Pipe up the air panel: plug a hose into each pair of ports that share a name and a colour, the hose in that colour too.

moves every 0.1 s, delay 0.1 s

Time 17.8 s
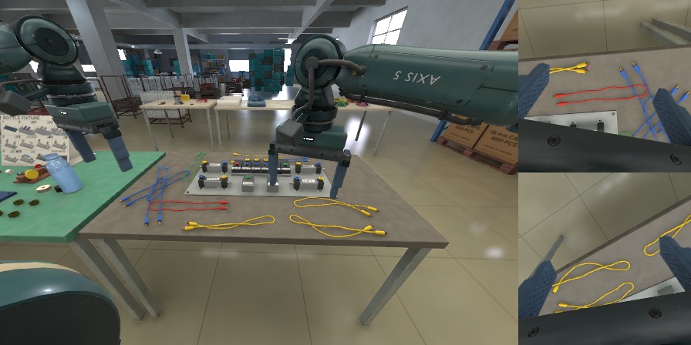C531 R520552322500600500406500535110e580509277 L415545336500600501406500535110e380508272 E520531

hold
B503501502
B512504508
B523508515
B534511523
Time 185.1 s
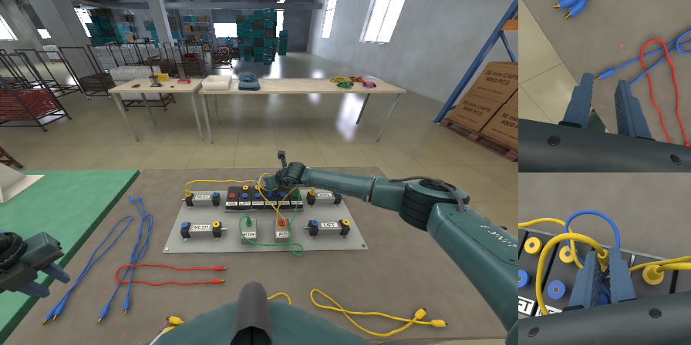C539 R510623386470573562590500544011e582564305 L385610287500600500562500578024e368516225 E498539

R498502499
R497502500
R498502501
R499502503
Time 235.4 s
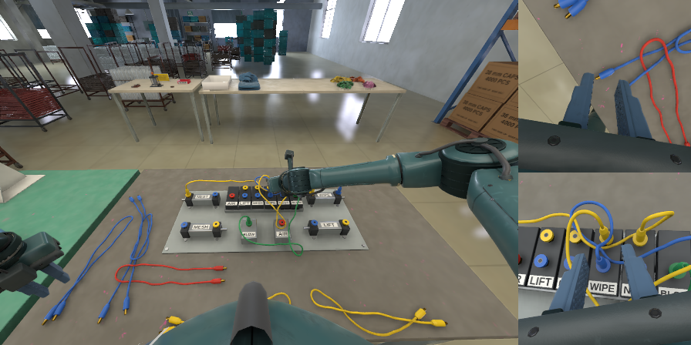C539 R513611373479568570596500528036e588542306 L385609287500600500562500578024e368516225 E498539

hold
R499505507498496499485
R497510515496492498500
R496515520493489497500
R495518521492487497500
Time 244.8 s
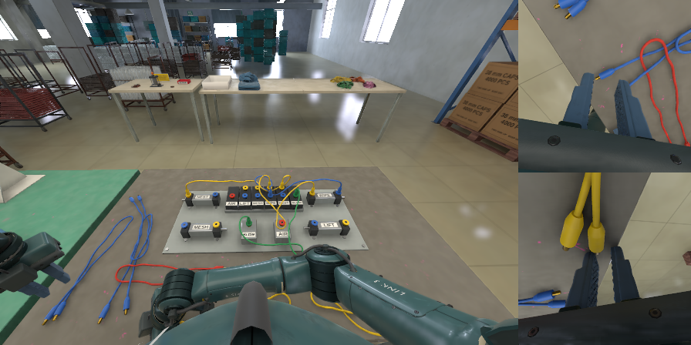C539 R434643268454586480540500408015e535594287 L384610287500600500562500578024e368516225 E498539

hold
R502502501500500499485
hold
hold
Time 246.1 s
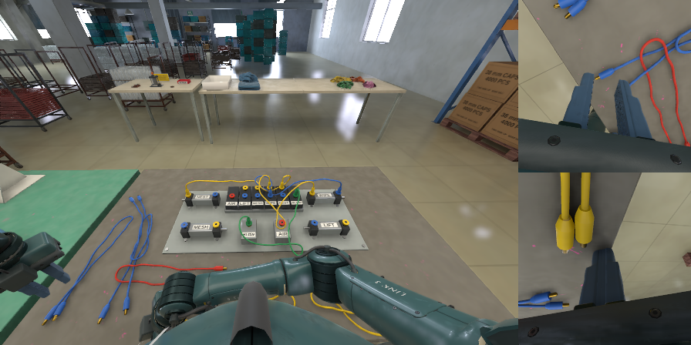C539 R435643266454587480540500408000e536596285 L384610287500600500562500578024e367516225 E498539

R501502493500500500517e501506493
Re500504496
hold
hold
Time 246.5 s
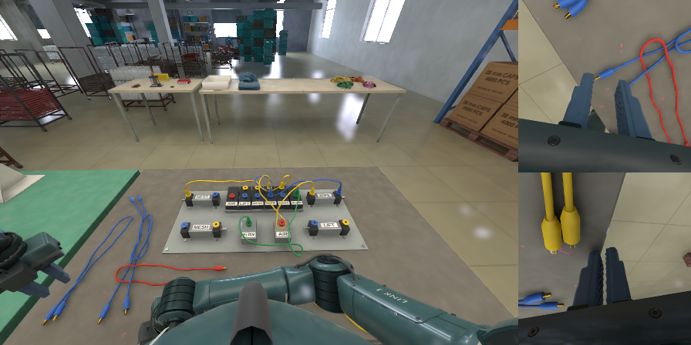C539 R436643264454587481540500408014e536598283 L384610287500600500562500578024e367516225 E498539

hold
hold
R498499501500500500505
R498493501
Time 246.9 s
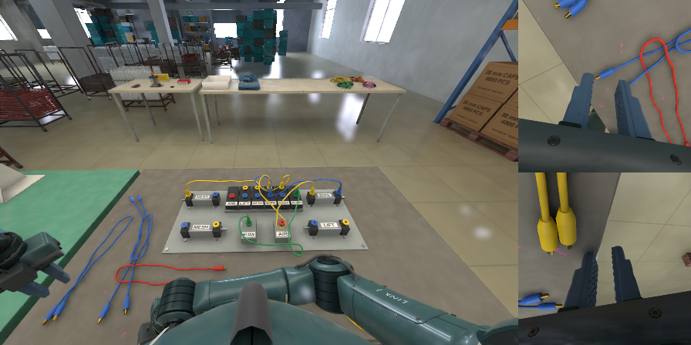C539 R435643264454587480540500408022e536598283 L384610287500600500562500578024e367516225 E498539

R503488501
R511486502
R512490503
hold
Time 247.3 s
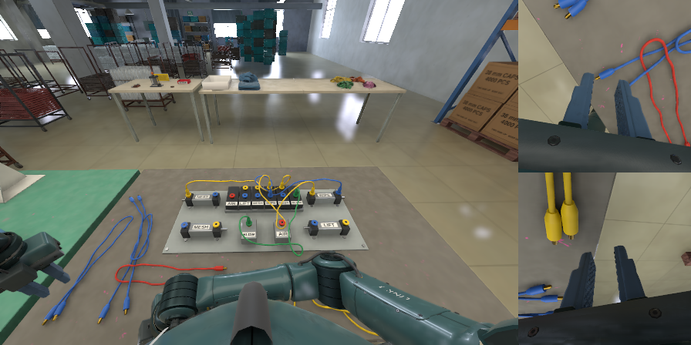C539 R439638265454587480540500408021e539597285 L384610287500600500562500578024e367516225 E498539

R501499500
hold
hold
R497503509500501500492
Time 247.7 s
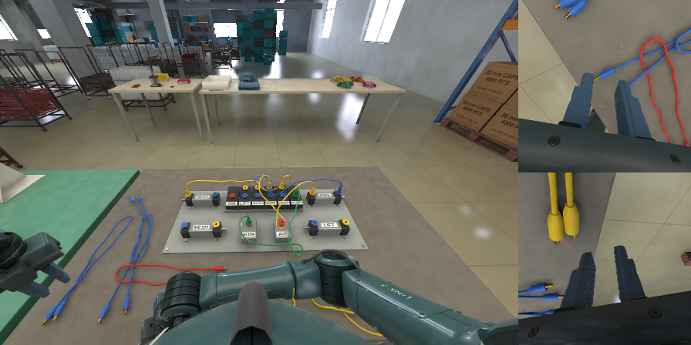C539 R439637265454587480540500408021e539597285 L384610287500600500562500578024e368516225 E498539

R493506517500504500500
R491508521500506500500
R492509521500506500500
R494510517500505500500
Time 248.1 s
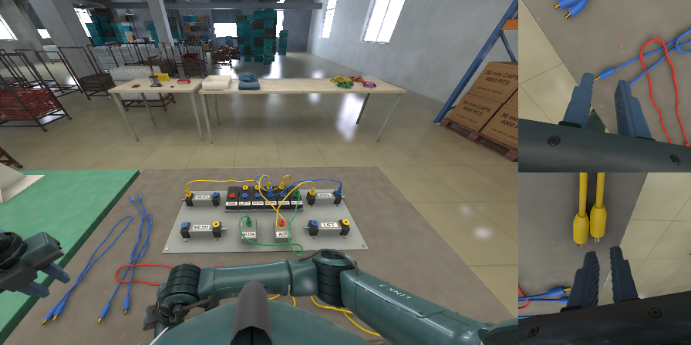C539 R436641273453587483533500406013e537596285 L384610287500600500562500578024e368516225 E498539

R496509511500504500500
R500507506
R503504502
R504504501
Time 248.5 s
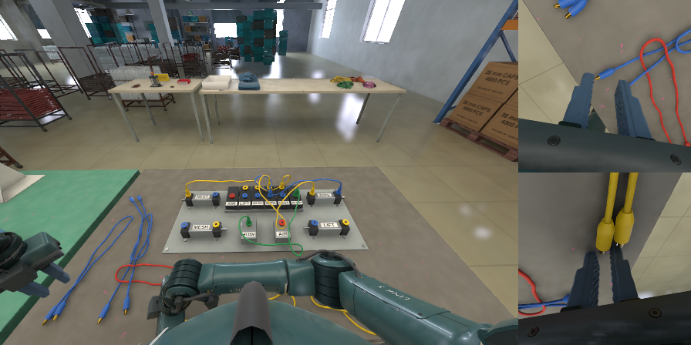C539 R435643276452586485530500405013e537597285 L384610287500600500562500578024e367516225 E498539

hold
hold
R504504501500500499486
hold
hold
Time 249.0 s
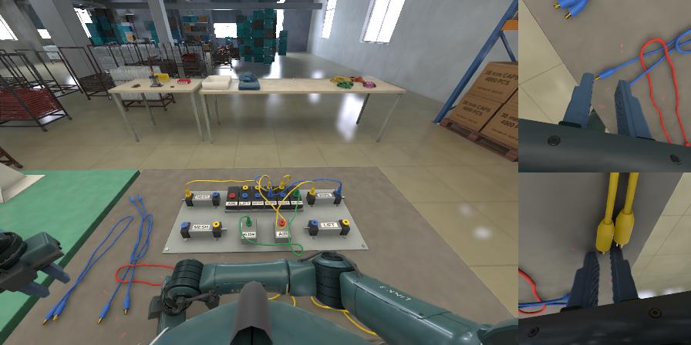C539 R435643276451586485530500405010e538597285 L385610287500600500562500578024e368516225 E498539

hold
hold
hold
R501503502
R500502506
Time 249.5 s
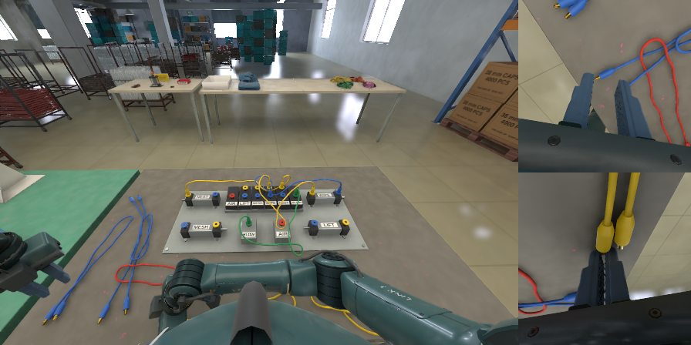C539 R435643276451586485530500405004e538597285 L384610287500600500562500578024e367516225 E498539

R498502510
R497502511
R497502510
R496502510
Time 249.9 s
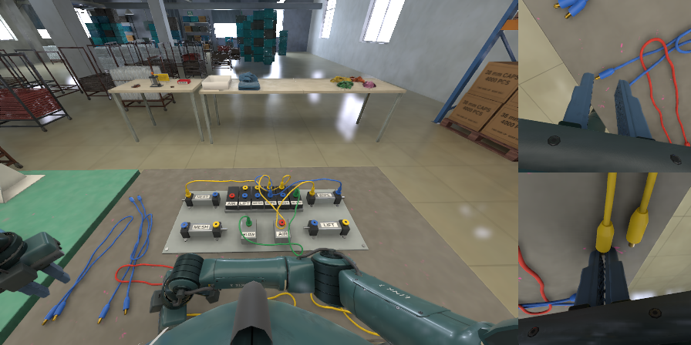C539 R434643280452586485530500405003e536596286 L384610287500600500562500578024e367516225 E498539

R497503508501500500513
hold
hold
hold
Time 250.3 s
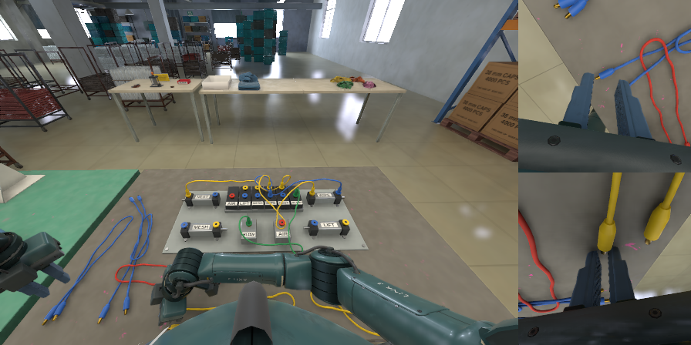C539 R433643283451586486530501405016e535595286 L384610287500600500562500578024e367516225 E498539

R501500498500500499505
R501494498
R503488499
R508486503
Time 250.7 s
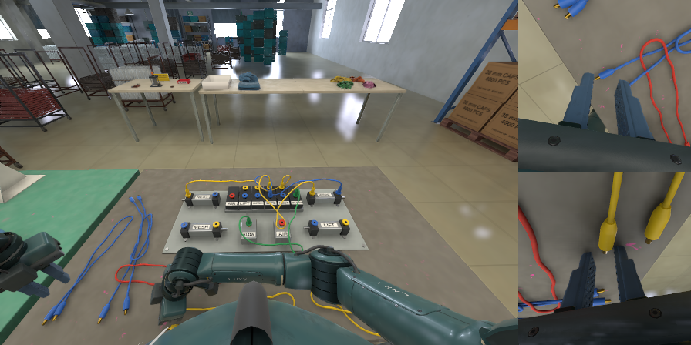C539 R434641282452587486530500405021e536595287 L385610287500600500562500578024e368516225 E498539

R509490504
hold
hold
R500500500
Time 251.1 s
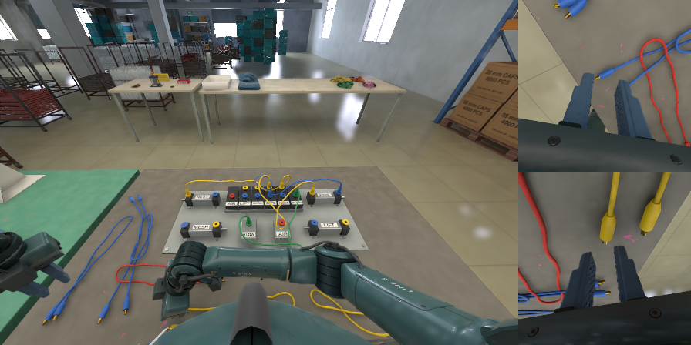C539 R436638283452587486530500405021e538594288 L385610287500600500562500578024e368516225 E498539

hold
R502500500499500502507
R506501499498500505500
R510502498497499509500
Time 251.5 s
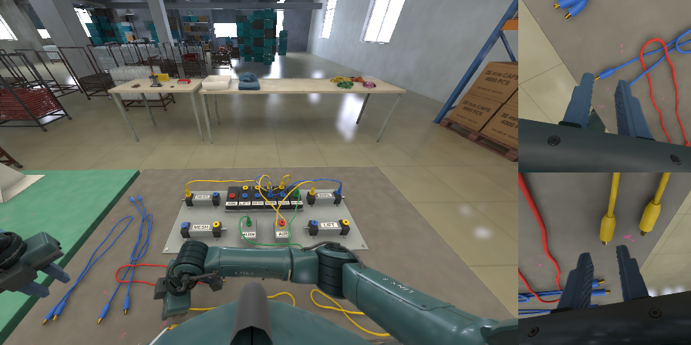C539 R438638283449585484530500405028e541595288 L385610287500600500562500578024e368516225 E498539

R512502498496499512500e530509496
R510503498496500512500
R508504498496500511500
R505505499497499508500
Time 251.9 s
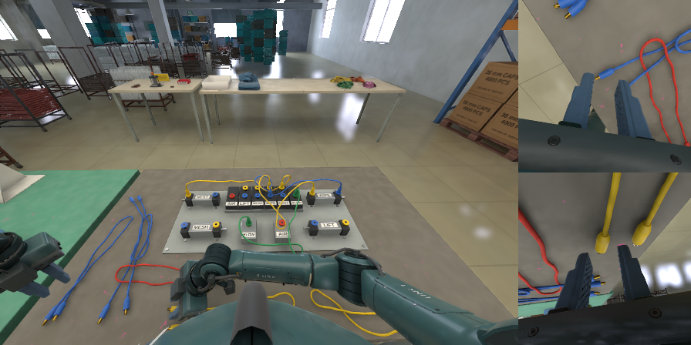C539 R442639282436574480530500405028e552600285 L384610287500600500562500578024e367516225 E498539

R504508500499499504500
R501509499499500502500
R497508498
R496505498500500500500
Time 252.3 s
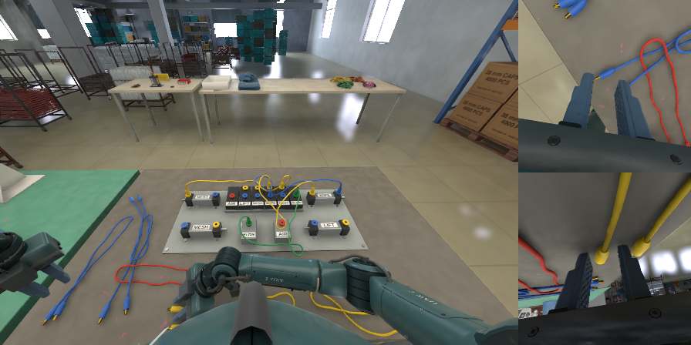C539 R442642282433570478531500405028e554601283 L384610287500600500562500578024e367516225 E498539

hold
R498502499500500500472
hold
hold
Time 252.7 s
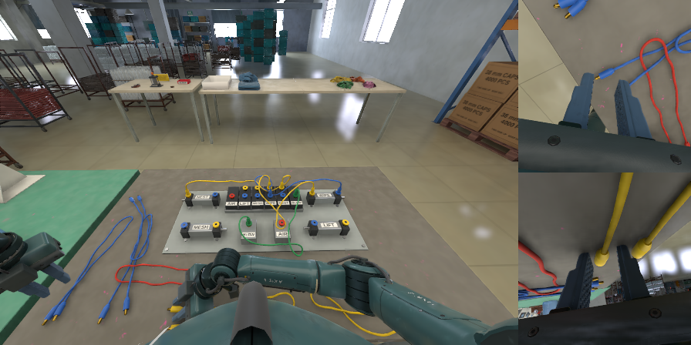C539 R442642282432570478531500405018e554601283 L384610287500600500562500578024e367516225 E498539

hold
hold
hold
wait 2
R500490500
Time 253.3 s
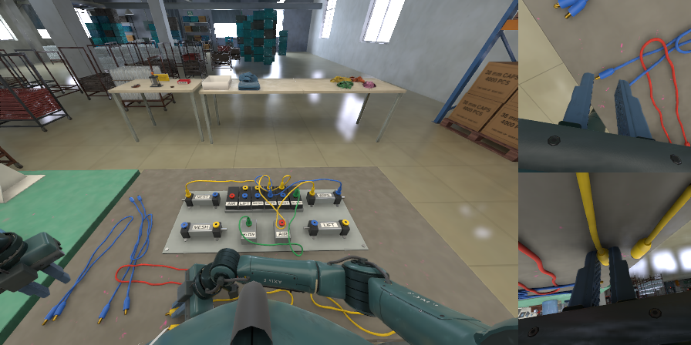C539 R442642282432570478531500405011e554601283 L384610287500600500562500578024e367516225 E498539

R500475501
R499461503
R500455504500499499500
R501456506502495495500e490477524
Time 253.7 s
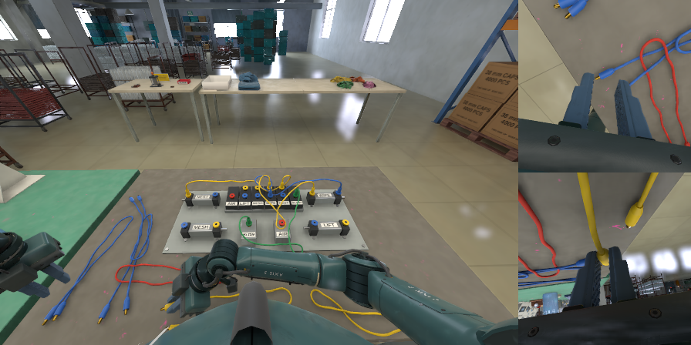C539 R442628283433571478531500405011e553598287 L384610287500600500562500578024e367516225 E498539

R502460508503491491500
R502466510504488489500
R502470512505487489500
R502474513506487489500
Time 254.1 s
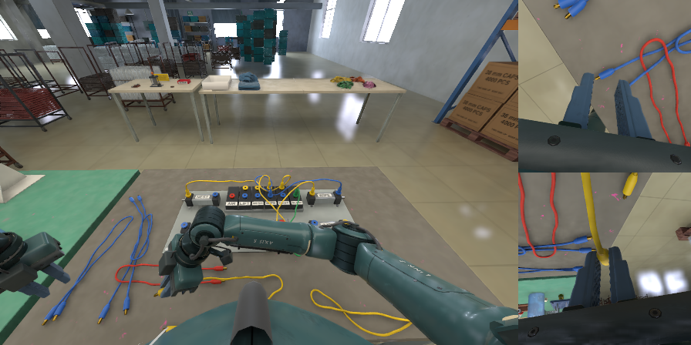C539 R443612287448581473546500411011e545584298 L384610287500600500562500578024e367516225 E498539

R503478514507488489500
R504482515507488489500
R504485516507487489500
R504488517508487490500
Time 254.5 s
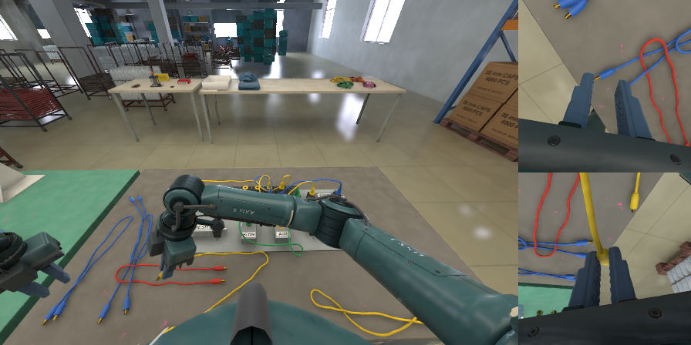C539 R444604293468591474562500422011e536571304 L384610287500600500562500578024e367516225 E498539

R504491517509488491500
R504495518509488491500
R504497519509487491500
R504499520510487492500
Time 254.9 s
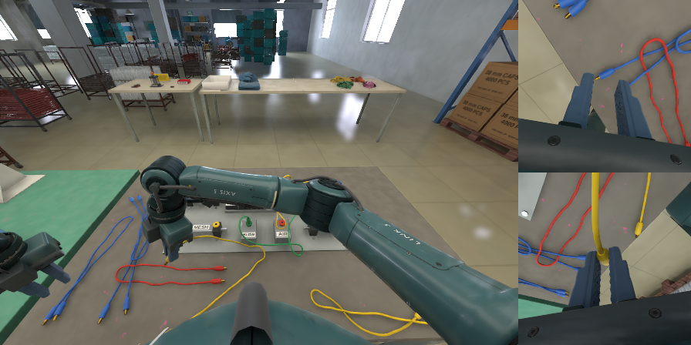C539 R446602301485597482576499435011e529561305 L384610287500600500562500578024e367516225 E498539

R504499520511488493500
R504500520511488493500
R504500520511487493500
R504500520511487494500
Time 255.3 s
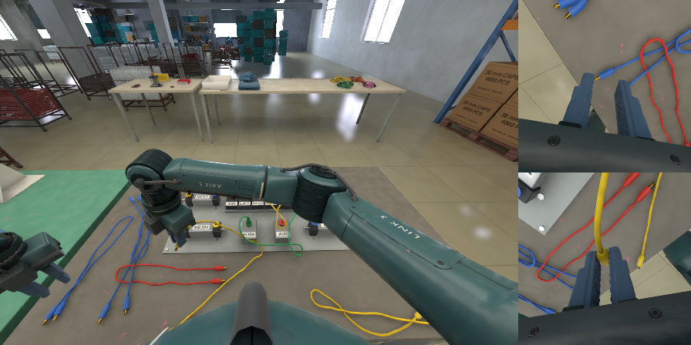C539 R448602309498600497587500451011e524554305 L385610287500600500562500578024e367516225 E498539

R504500520511488495500
R504500519512488495500
R504501518512487495500
R504502518513487496500
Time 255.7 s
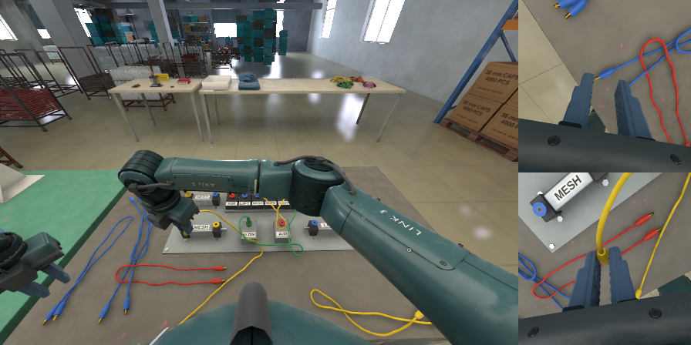C539 R450602318505599515595500469011e523550305 L385610287500600500562500578024e367516225 E498539

R504503517512488497500
R504504517512487498500
R503505516513487498500
R503506515513488499500
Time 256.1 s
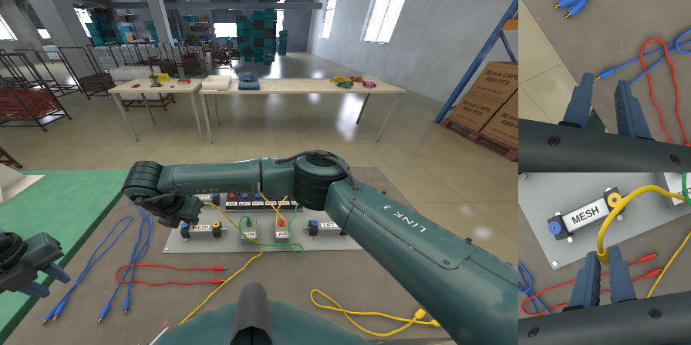C539 R451604325504594534599500488011e525548306 L384610287500600500562500578024e367516225 E498539

R503507514512488499500
R503509513512487499500
R502510512513487500500
R501512509513487501500
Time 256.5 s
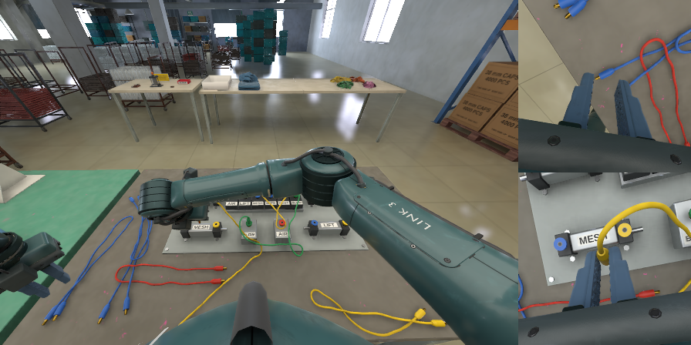C539 R452607331497585552600500507011e529547308 L384610287500600500562500578024e367516225 E498539

R502513507512488502500
R502514506511488502500
R501514505510489502500
R500512502509491502500
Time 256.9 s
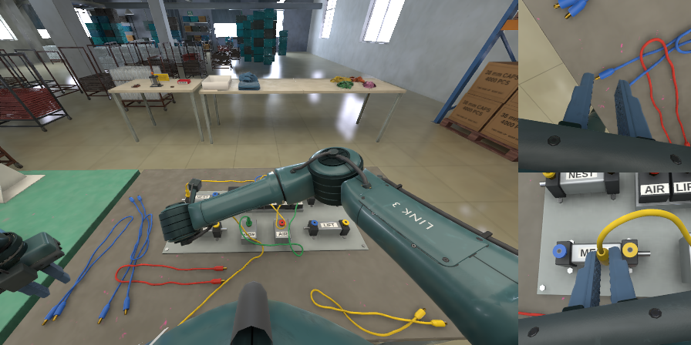C539 R453613334484575564597500524011e533549309 L384610287500600500562500578024e367516225 E498539

R500510501507493502500
R500505500504496501500
R500502500
hold
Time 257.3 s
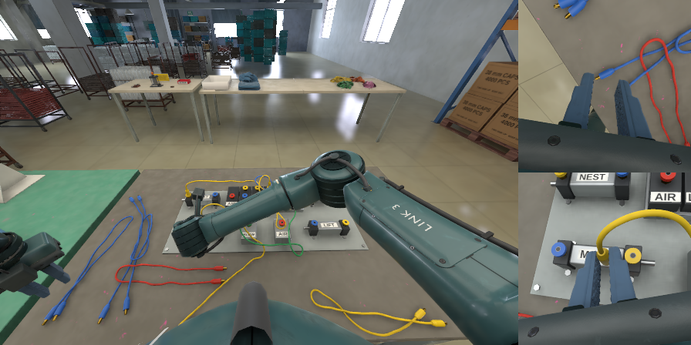C539 R453616334478570568595500531011e535550309 L384610287500600500562500578024e367516225 E498539

hold
R507502505
R514505510
R516509512
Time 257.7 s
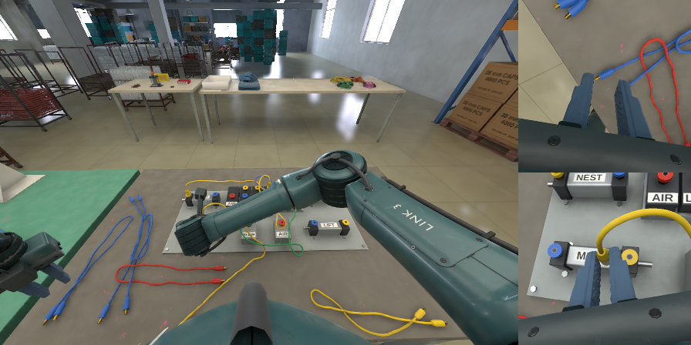C539 R456617336478570568595500531011e537551310 L385610287500600500562500578024e368516225 E498539

R513512510
R509512506
R504511503
R502508501
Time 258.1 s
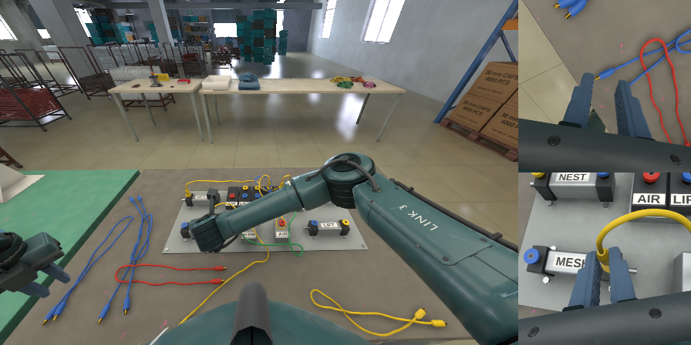C539 R460622339478570568595500531011e541553311 L384610287500600500562500578024e367516225 E498539

R500506500
R500505500
R500506500
R500508500
